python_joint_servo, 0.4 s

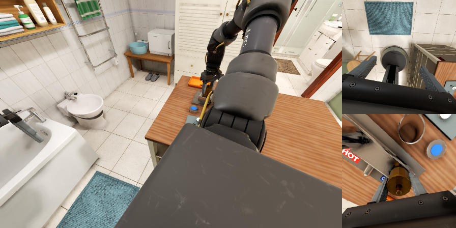R joints -5 125 -53 96 -29 30 -55, 236 -737 87, 0 0 -100, 48 88 0, 50. L joints 151 -6 -135 100 -26 51 -158, 457 10 285, 0 0 -100, 0 -100 0, 110. Torso joints 706. Base. Head -59 46. Camera 92 -69 543, 36 -60 -72, -86 -52 0
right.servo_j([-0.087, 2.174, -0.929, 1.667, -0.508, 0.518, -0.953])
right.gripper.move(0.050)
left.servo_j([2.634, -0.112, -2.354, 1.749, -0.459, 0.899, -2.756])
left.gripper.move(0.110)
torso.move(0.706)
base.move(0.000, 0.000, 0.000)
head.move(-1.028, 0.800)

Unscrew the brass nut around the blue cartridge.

right.servo_j([-0.230, 2.240, -0.988, 1.680, -0.273, 0.544, -1.813])
right.gripper.move(0.040)
left.servo_j([2.634, -0.113, -2.353, 1.748, -0.459, 0.899, -2.756])
